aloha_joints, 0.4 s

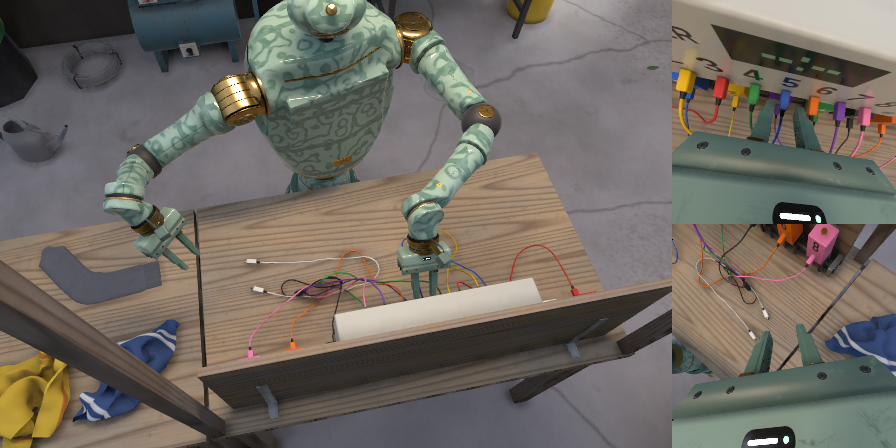R joints -19 54 60 119 136 -129 16, 319 -493 263, 42 30 -86, 57 -82 -1, 34. L joints 93 8 -89 73 81 -78 78, 636 -32 233, 56 -17 -81, -28 -96 1, 28. Torso joints 346. Base. Camera 933 -394 1320, -45 21 -87, 44 90 -1
[1.628, 0.135, -1.561, 1.275, 1.411, -1.368, 1.356, 0.25, -0.333, 0.936, 1.052, 2.071, 2.379, -2.256, 0.277, 0.31, 0.346, 0.000, 0.000, 0.000]

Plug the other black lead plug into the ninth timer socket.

[1.623, 0.382, -1.485, 1.638, 1.531, -1.325, 1.027, 0.25, -0.333, 0.936, 1.051, 2.071, 2.379, -2.256, 0.277, 0.31, 0.346, 0.000, 0.000, 0.000]
